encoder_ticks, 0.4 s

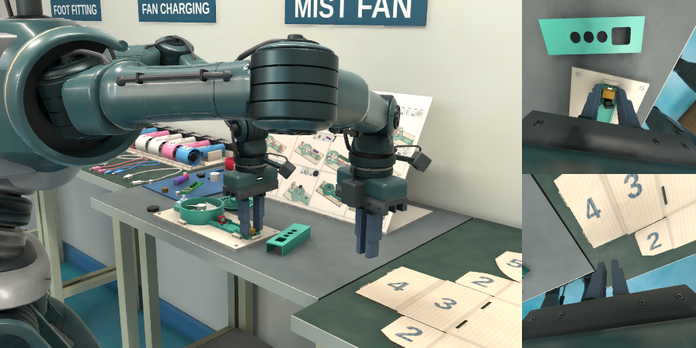R joints 106 64 -118 104 -86 76 -144, 439 -339 98, 0 0 -100, 3 -100 0, 10. L joints 93 9 -113 94 -89 68 9, 409 -14 31, 0 0 -100, -97 -26 0, 26. Torso joints 371. Base. Camera -109 -980 452, 47 84 -27, 87 -49 0
3257,2781,708,3233,1066,2909,407,10,3103,2152,765,3115,1038,2817,2150,26,371,0,0,2048

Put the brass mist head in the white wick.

3257,2781,708,3233,1066,2909,408,10,3134,2192,780,3162,1054,2835,2149,26,371,0,0,2048
